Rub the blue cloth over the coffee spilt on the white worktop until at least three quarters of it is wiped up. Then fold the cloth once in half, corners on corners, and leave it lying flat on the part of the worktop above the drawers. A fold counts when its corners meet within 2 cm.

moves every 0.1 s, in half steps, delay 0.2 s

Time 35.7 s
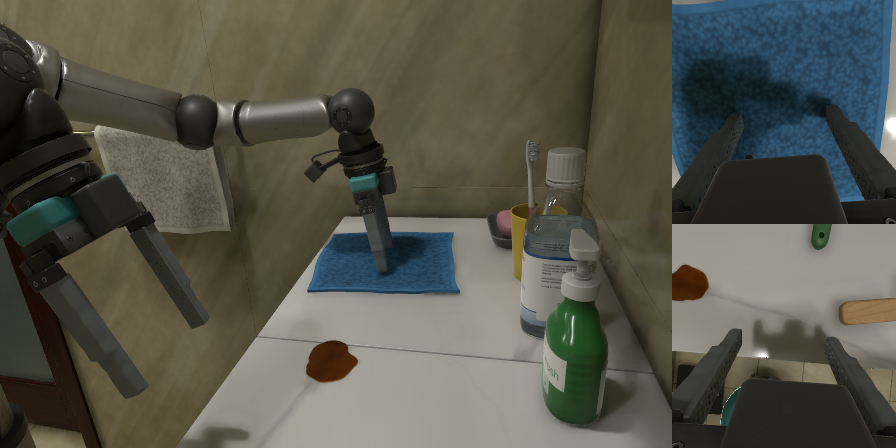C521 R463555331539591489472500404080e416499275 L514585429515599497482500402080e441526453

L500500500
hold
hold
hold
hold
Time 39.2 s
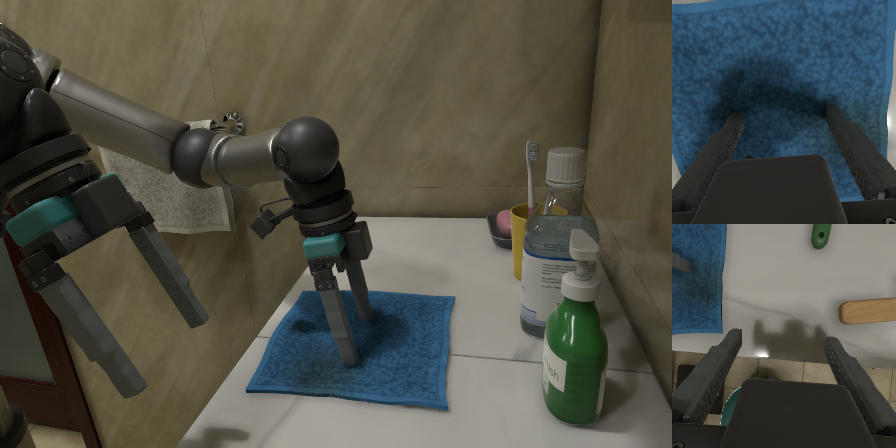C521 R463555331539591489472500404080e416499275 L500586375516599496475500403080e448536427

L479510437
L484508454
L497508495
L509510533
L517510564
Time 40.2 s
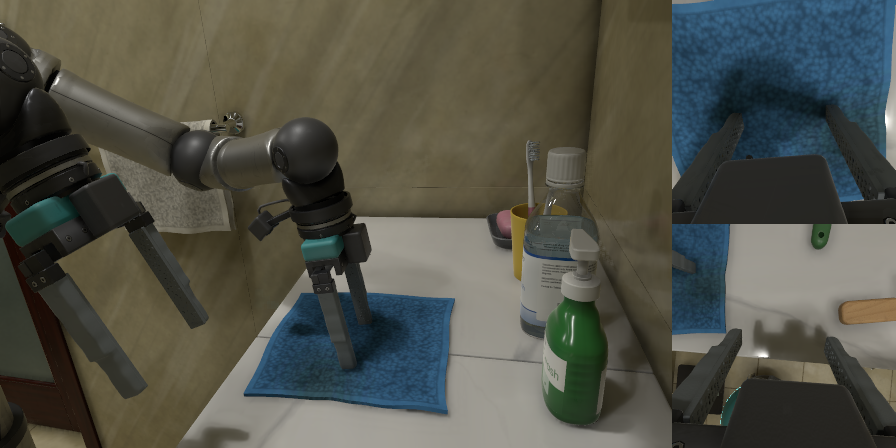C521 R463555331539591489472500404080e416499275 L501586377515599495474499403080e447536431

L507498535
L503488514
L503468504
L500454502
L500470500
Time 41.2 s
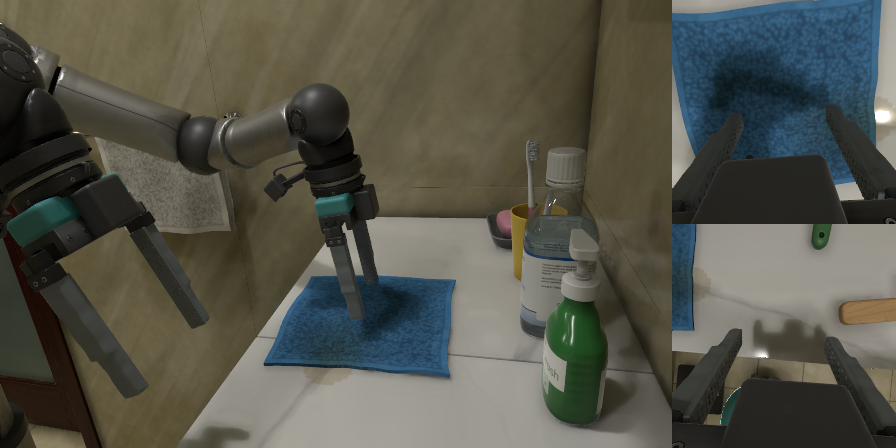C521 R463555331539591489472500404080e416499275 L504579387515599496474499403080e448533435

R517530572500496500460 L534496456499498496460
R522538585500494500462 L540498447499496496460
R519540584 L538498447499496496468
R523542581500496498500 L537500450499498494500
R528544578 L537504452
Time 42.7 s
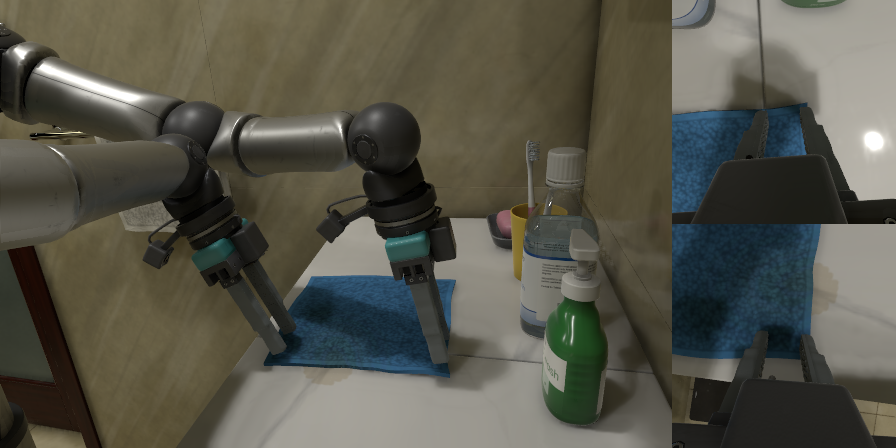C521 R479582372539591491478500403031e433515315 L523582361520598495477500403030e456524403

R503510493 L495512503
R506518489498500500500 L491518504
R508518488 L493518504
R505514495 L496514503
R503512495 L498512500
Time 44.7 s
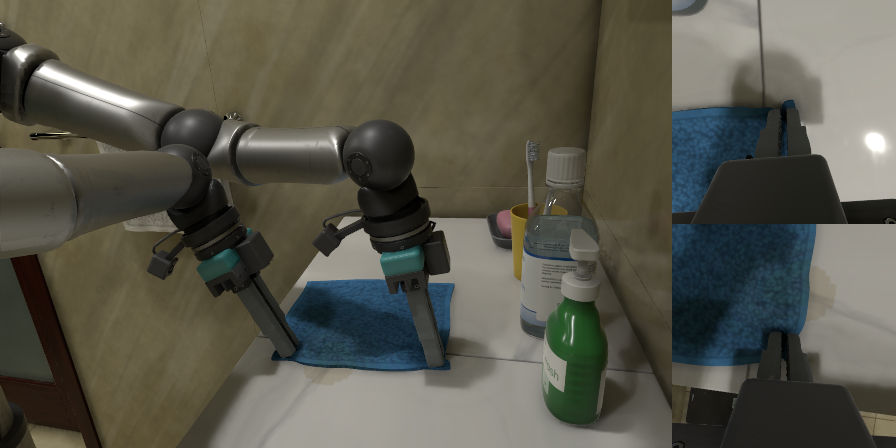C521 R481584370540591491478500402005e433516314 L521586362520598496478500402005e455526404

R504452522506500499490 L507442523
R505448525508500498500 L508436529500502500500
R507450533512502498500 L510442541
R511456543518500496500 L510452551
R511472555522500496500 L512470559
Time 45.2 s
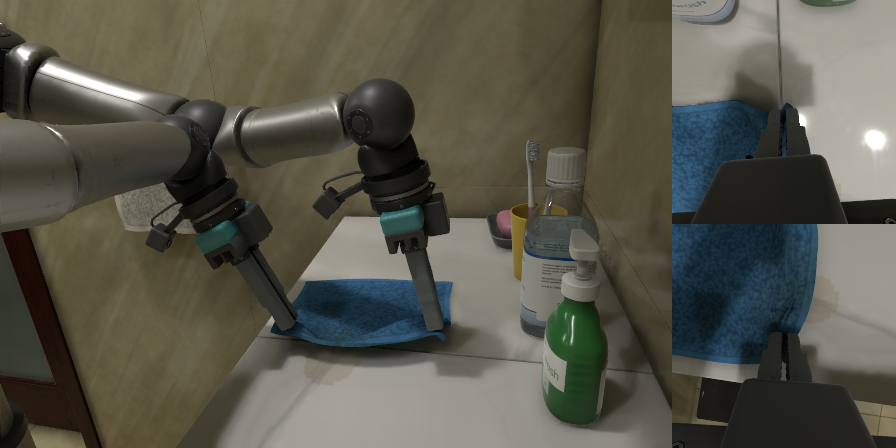C521 R481575373540591494478504403004e434511315 L522575367520598496478500403004e456523409

R512488561524500495500 L516490566
R512510561524500495500 L516514566
R514522556522500496500 L515528562
R512528547516500497500 L513532554
R508526539509500496500 L511530545
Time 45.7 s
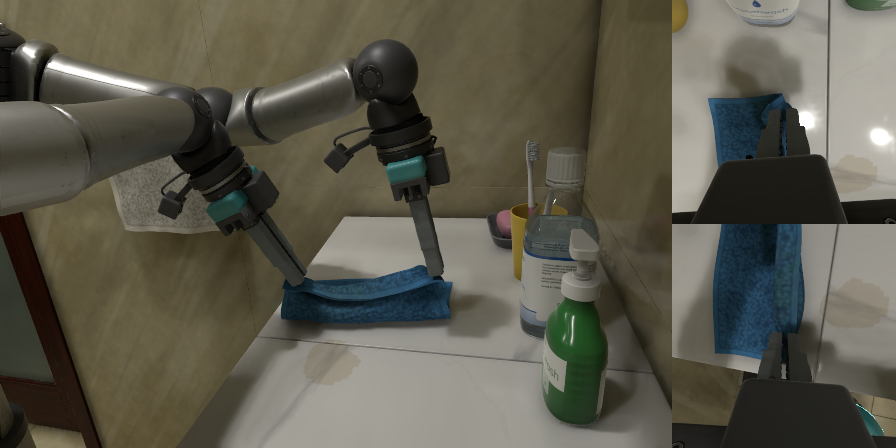C521 R485570388543589511478523405004e435512319 L526569383520598496477500403004e457522419

R504516522 L506520527
R501504506
L500500500
hold
hold
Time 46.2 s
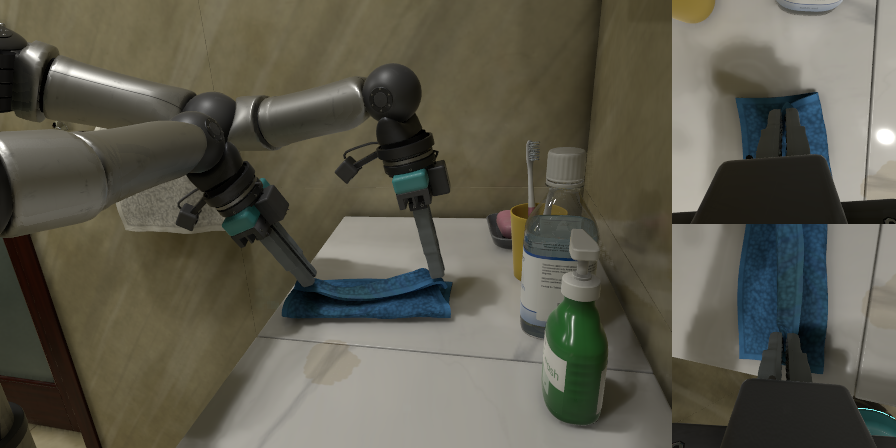C521 R486575396546587518478530407004e434516324 L528575393520598496477500403004e456523423

R499506515502500500500 L503508504
R499514527 L507516507
R499520525 L506526507
R500522512 L502528502500500498500
L500518498
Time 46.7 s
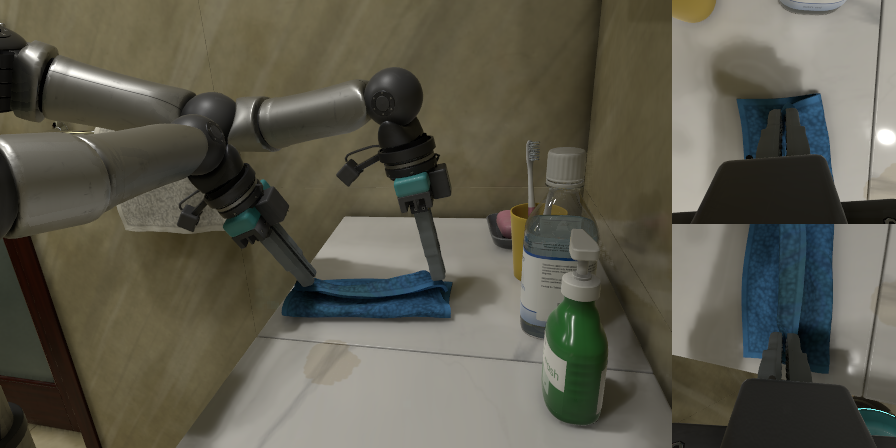C521 R486576399546587519478531407004e434517326 L529577394520598496478500403004e456523423

R500504502
hold
hold
R500496500500498500540 L502500502498498500540
R500492500500498500540 L502500502498498500540
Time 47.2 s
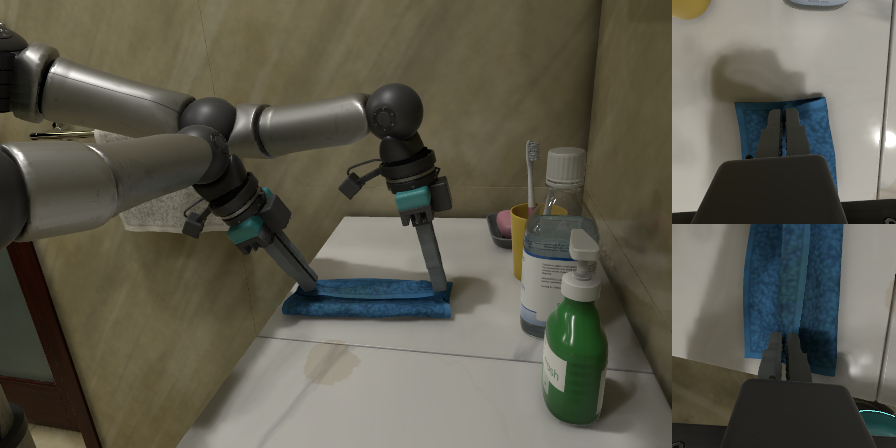C521 R486579401546587518478531407004e433518328 L529581394520598496478500403004e455525423

R500490500500500500540 L500498500500500500540
R500490500500500500540 L500498500500500500540
R500488500500500500535 L500498502500500500536
R502490500
hold
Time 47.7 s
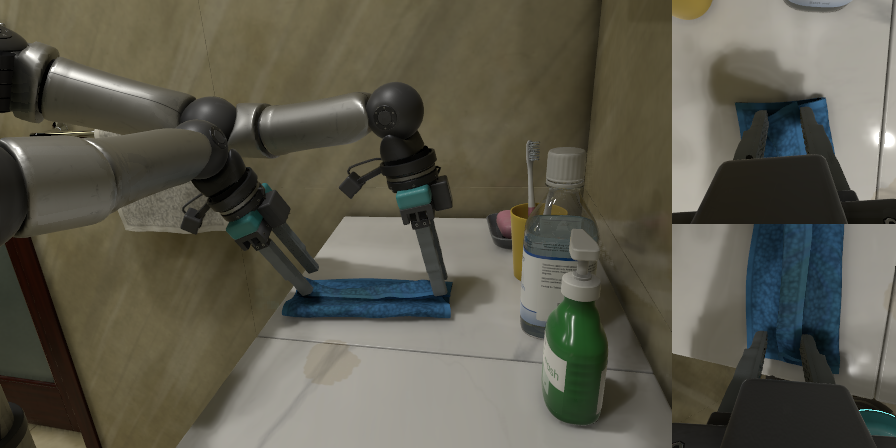C521 R486577401546587519479531407041e434517328 L529581394520598495478500402040e455525423

R502500500 L498500500
R511504496502500500500 L486504501
R521508494 L476510503
R523512503504500499500 L479514515
R521510520506500499500 L490514529
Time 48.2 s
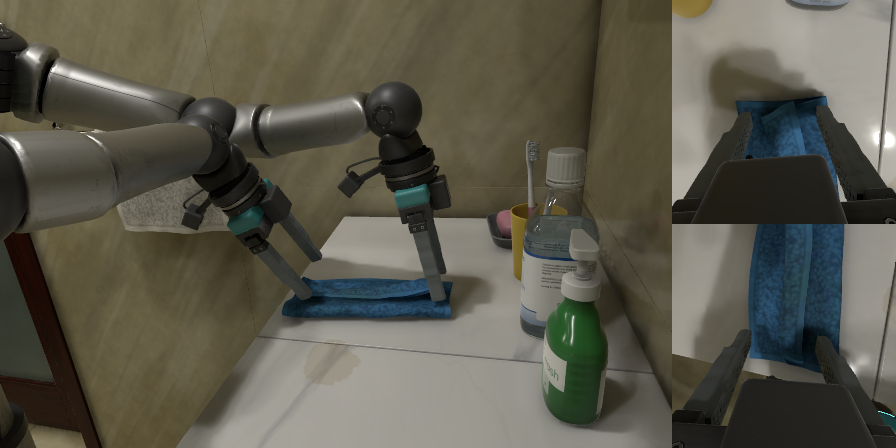C521 R488576401546587519479531407062e434517328 L528581394520598495478500402062e454526424

R515506536505500497500 L502508540
R506500548505500497500 L513502542
R498498549504500499500 L523500544
R491496547504500499500 L526498539
R488488533 L522490526
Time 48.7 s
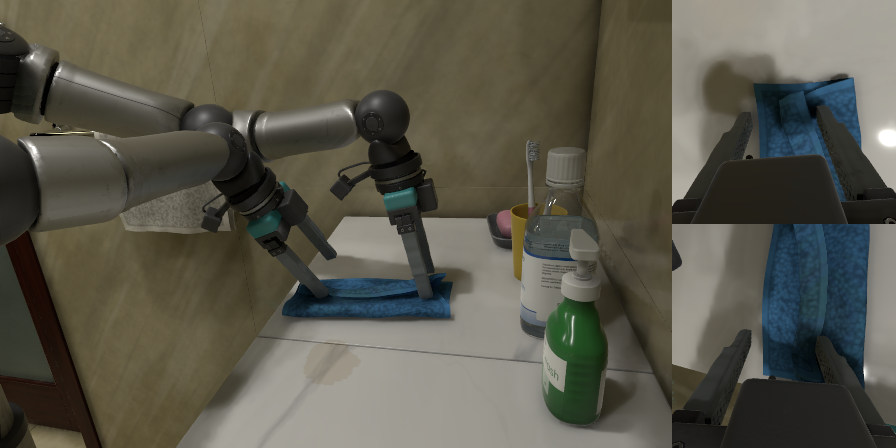C521 R492578408547585523480536409062e432518337 L527583404520598495478500402062e452527430

R487476515502500500500e501498506 L511478514
R483456495 L496456501
R477442476 L480438492e497488527
R466428462 L464426485e493488536
R458422454498500500500 L452424483e491492537
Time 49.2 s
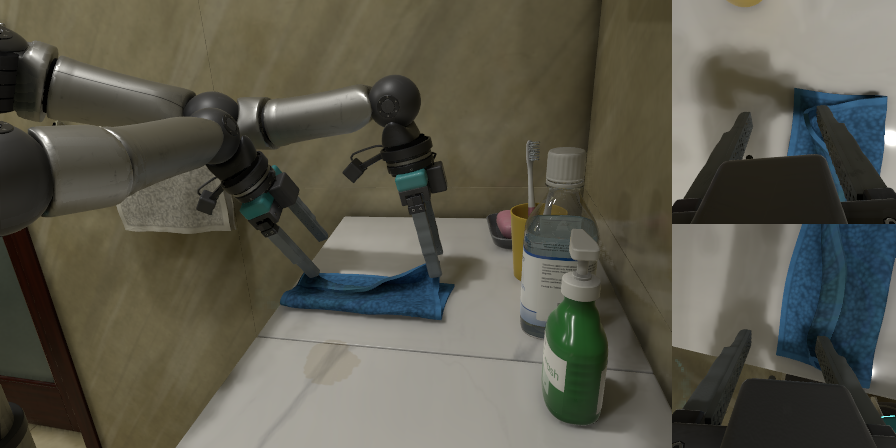C521 R489573414547585525480538410062e433517338 L530578409520598495478500402062e454523431

R448434447 L440434486e487498537
R444448448496500501500 L434448489500500502500
R455466458 L446466495
R466482472 L461482498
R483494485 L480494500
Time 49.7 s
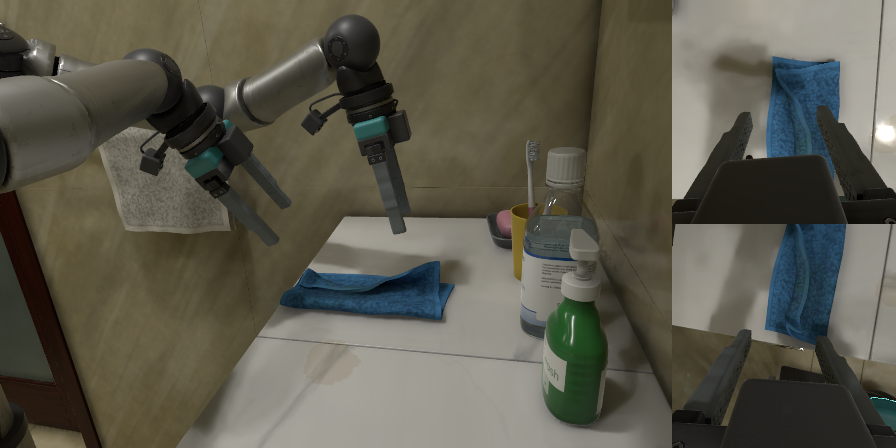C521 R475553400548585524480536409062e435508319 L516558404521598495478500402062e450522442

hold
hold
hold
hold
hold
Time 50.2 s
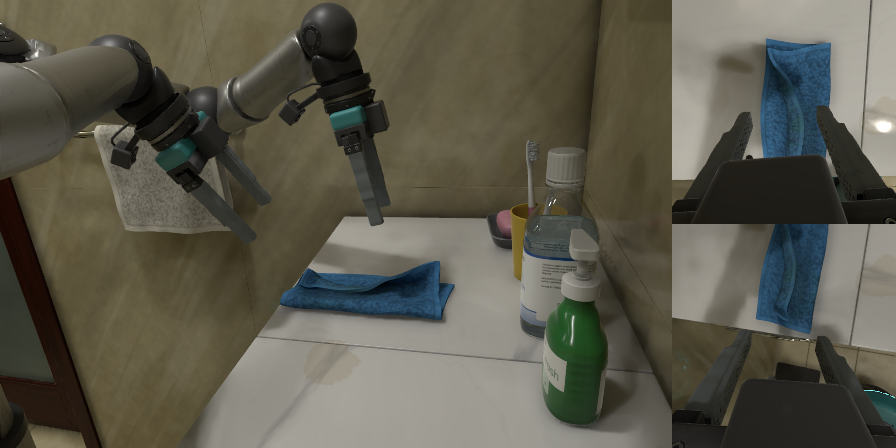C521 R472552397547585523480536409062e435508317 L512557404520598495478500402062e449523444

R472500465491500504500 L471530490508504500460
R444500428481500506500 L441562480516508499460
R433500412478500504500 L427574474516508499460
R436500415478500504500 L432572477513506501463
R447502429481502506500e492494463 L447562480508504500500
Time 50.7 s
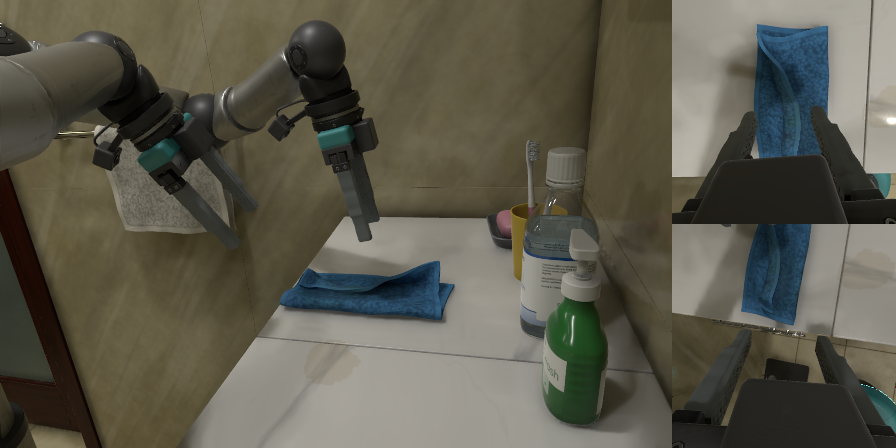C521 R464552387545588516479527406062e434505310 L503566401520598502475507404042e445529445

R458502443485502505500 L460548484504502501500
R475500468 L476528491
R494500489496500501500 L493508497500500500500
hold
R500500500
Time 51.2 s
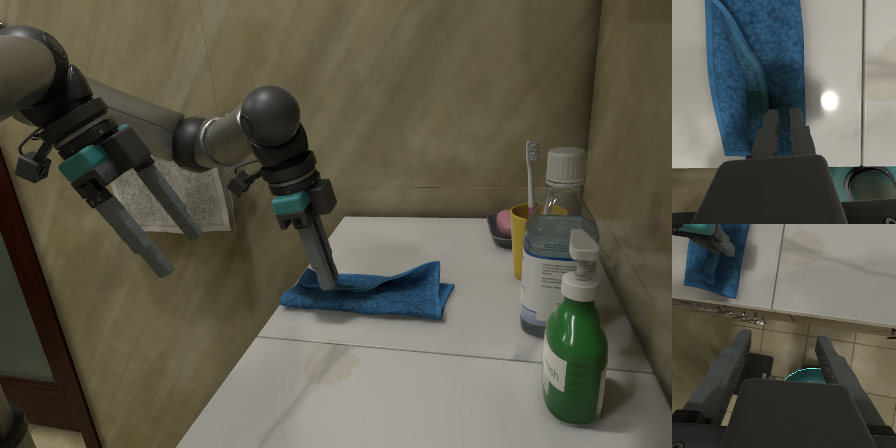C521 R453552373542590505478515404062e433504304 L492578397520598507472512405010e441534446

hold
hold
hold
hold
hold
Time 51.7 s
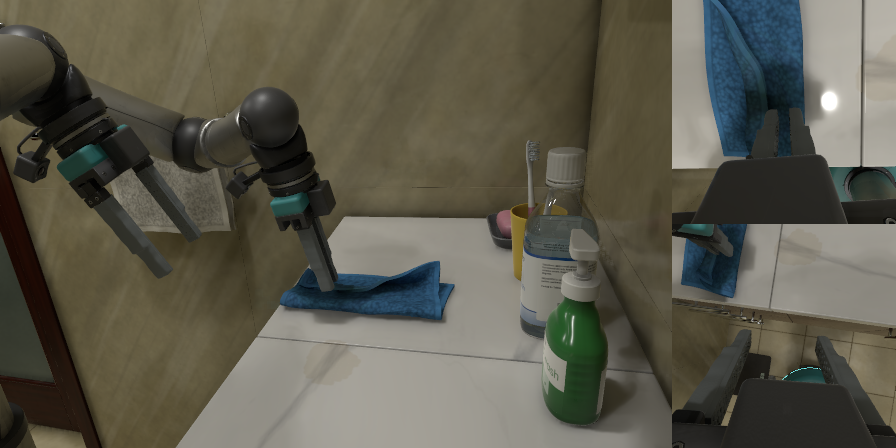C521 R453552373542591504478514404062e433504304 L492578397520598507472512405010e441534446

L502510502
L503528504
L501536504
L498532502
L500522500
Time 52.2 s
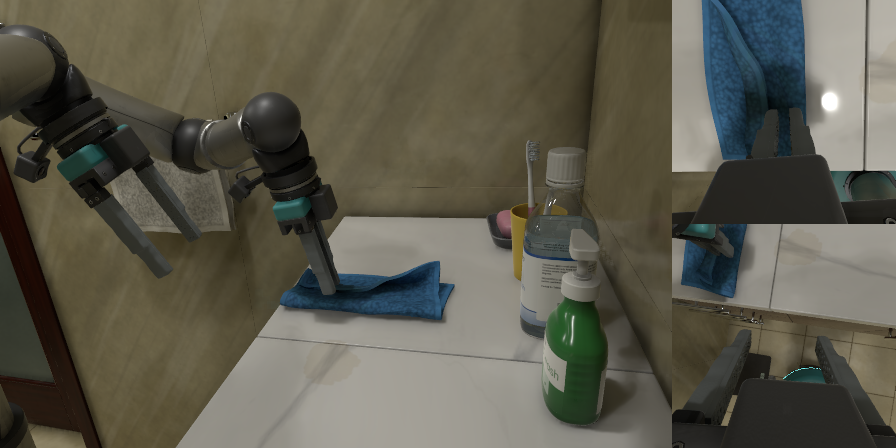C521 R453552373542591504478514404062e433504304 L493582398520598507472512405010e440536446

hold
hold
L500504500
hold
hold
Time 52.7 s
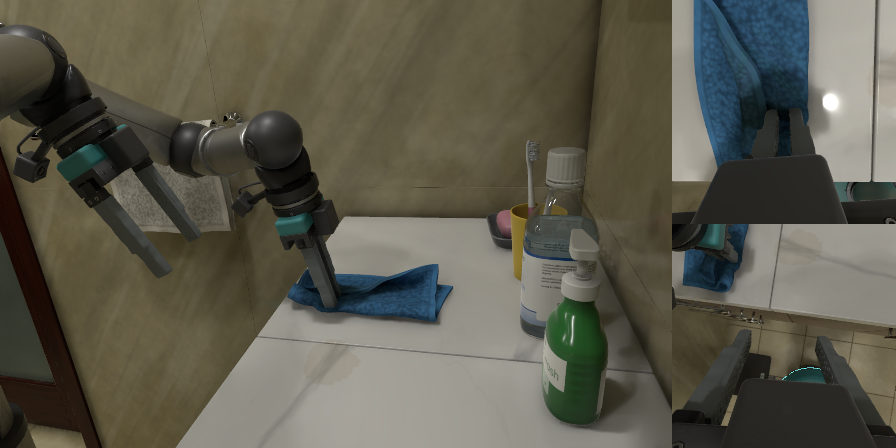C521 R453552373542591504478514404062e433504304 L493585398520598507472512405010e440536446

L500504502500498502540
L502504510498498502540
L504504520496500501540
L504504522496500501540
L504504522496500503540
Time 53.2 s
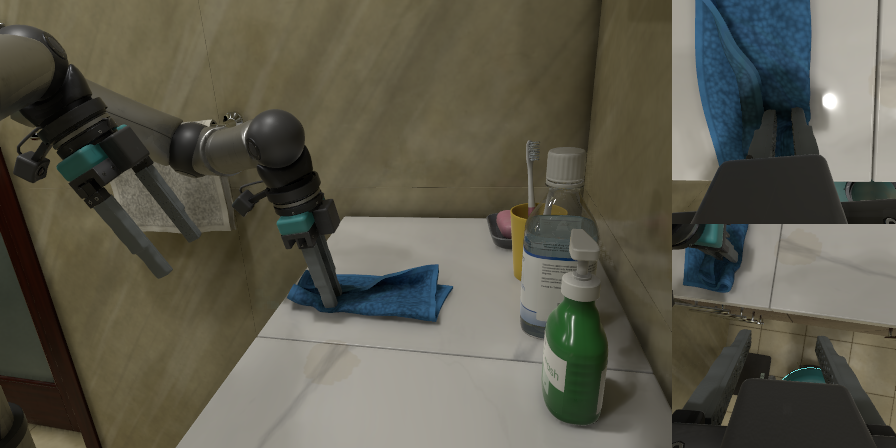C521 R453552373542591504478514404062e433504304 L493585399520598506473512404019e440536447

L504504520498500502540
L504504518498500502534
L504506518
L503504516
L502506508500500500500
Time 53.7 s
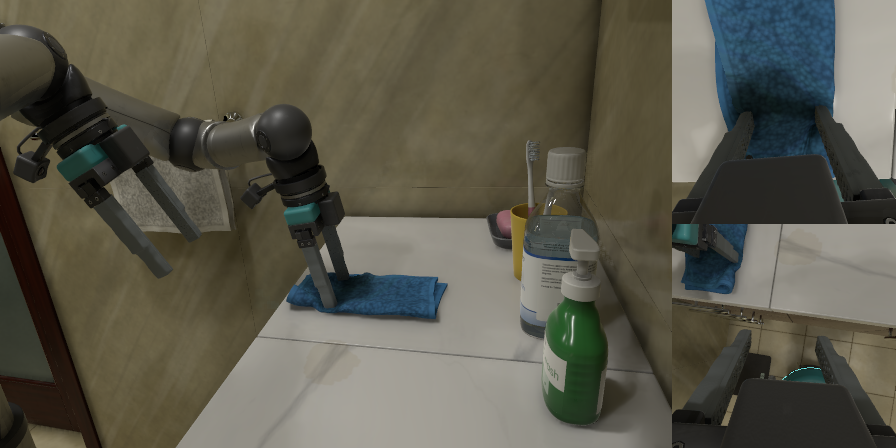C521 R453552373542591504478514404062e433504304 L494584404518598503473508404068e437534451

L501506504
hold
hold
hold
L500490502
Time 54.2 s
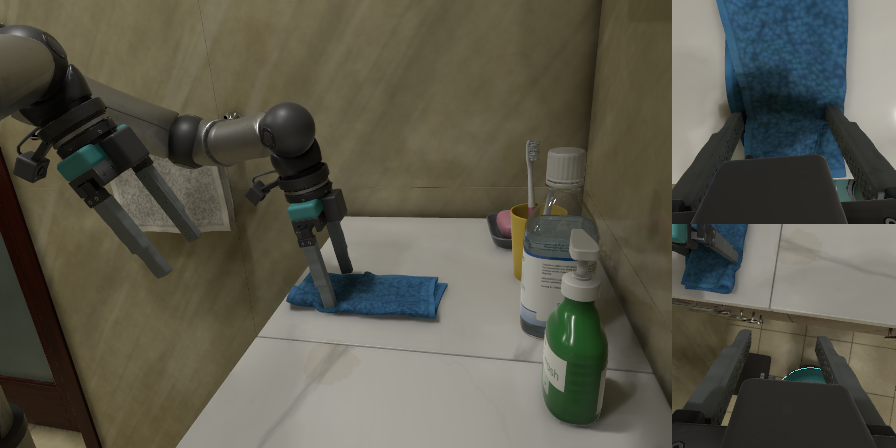C521 R453552373542591504478514404062e433504304 L495584406518598502473507404080e437534452

L498476502
L500452502
L505430503
L512412508
L517408515e526446507
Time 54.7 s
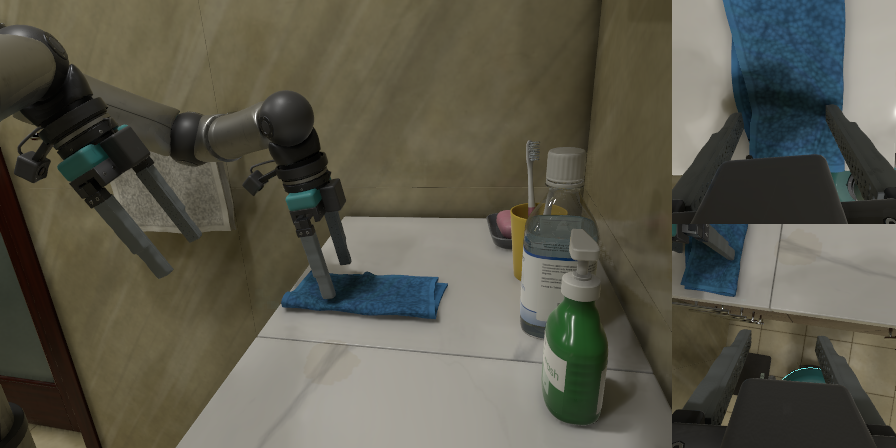C521 R453552373542591504478514404062e433504304 L495577406518598503473508404080e439531452

L521416520e523434514
L521430522e517440513
L515462513e509466506
L505488505
hold
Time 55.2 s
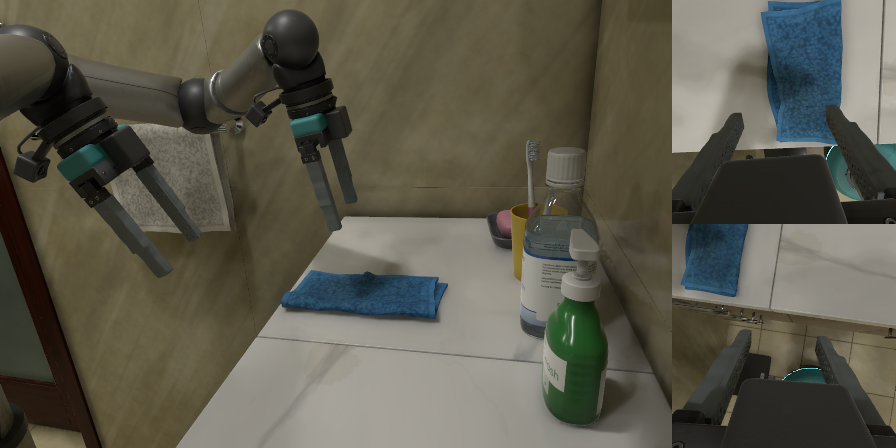C521 R453552373542591504478514404062e433504304 L500555411519598503473508404080e444517455

hold
hold
hold
hold
L500502500
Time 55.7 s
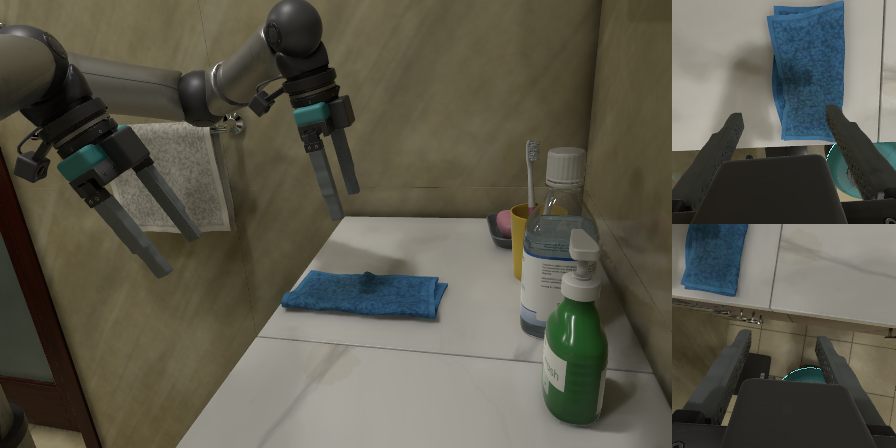C521 R453552373542591504478514404062e433504304 L500555411518598503473508404080e444517455

hold
hold
hold
hold
hold
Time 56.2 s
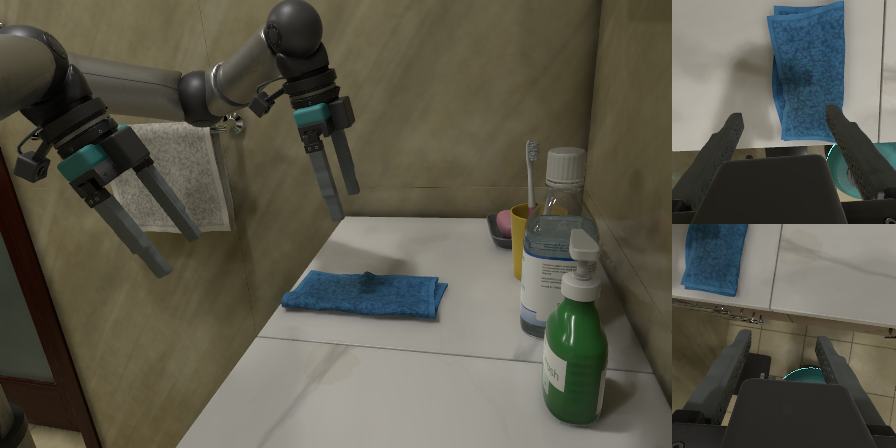C521 R453552373542591504478514404062e433504304 L500555411518598503473508404080e444517455

hold
hold
hold
hold
hold
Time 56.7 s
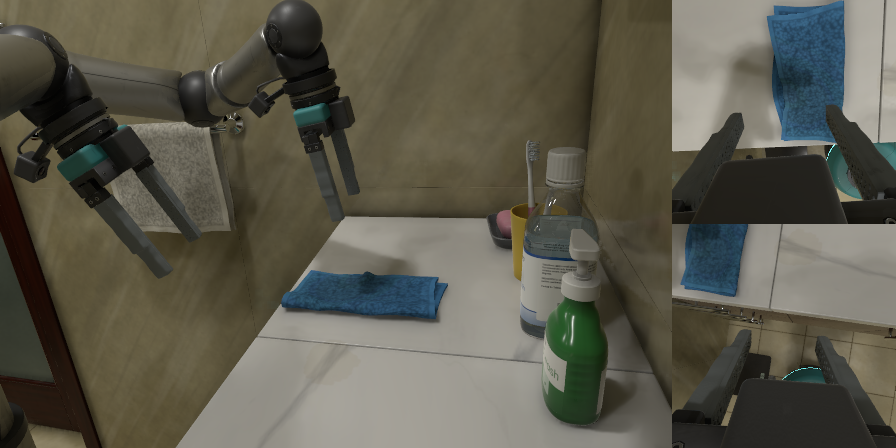C521 R453552373542591504478514404062e433504304 L500555411518598503473508404080e444517455

hold
hold
hold
hold
hold
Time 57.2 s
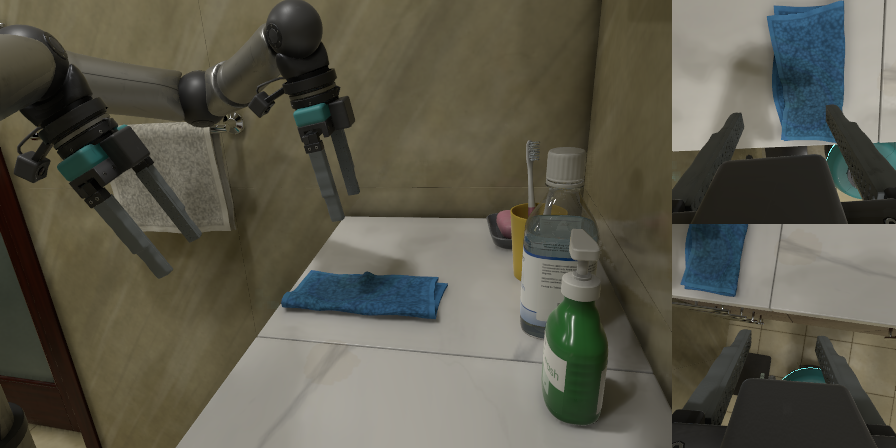C521 R453552373542591504478514404062e433504304 L500555411518598503473508404080e444517455

hold
hold
hold
hold
hold
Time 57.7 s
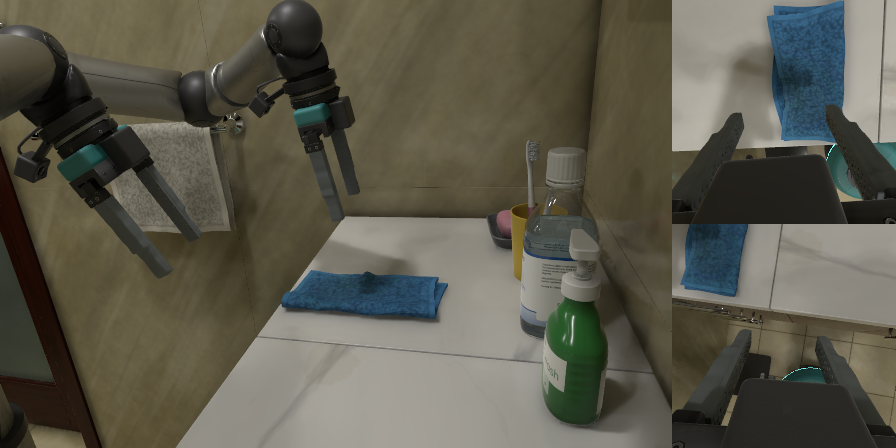C521 R453552373542591504478514404062e433504304 L500555411518598503473508404080e444517455

done
